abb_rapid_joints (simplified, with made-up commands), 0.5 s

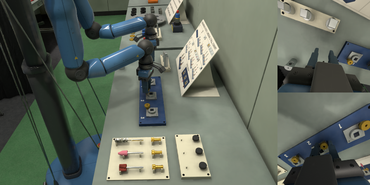R joints -13 -7 107 0 -100 -132, 382 -146 52, 0 0 -100, 57 82 0, 32. L joints -15 10 93 0 -104 7, 485 107 89, 0 0 -100, -13 -99 0, 36. Torso joints 809. Base. Camera 131 -1085 707, 18 80 -57, 97 -25 -5
T_ROB_R: MoveAbsJ [-13.0,-7.3,107.0,0.0,-99.8,-132.1], v10, fine, tool0;
T_ROB_R: g_MoveTo 31.6;
T_ROB_L: MoveAbsJ [-14.9,10.4,93.4,0.1,-103.7,7.4], v10, fine, tool0;
T_ROB_L: g_MoveTo 35.8;
Set_torso [809.0];
Set_base [0.0,0.0,0.0];

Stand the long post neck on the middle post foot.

T_ROB_R: MoveAbsJ [-13.0,-7.2,107.0,0.0,-99.8,-132.0], v10, fine, tool0;
T_ROB_R: g_MoveTo 0.0;
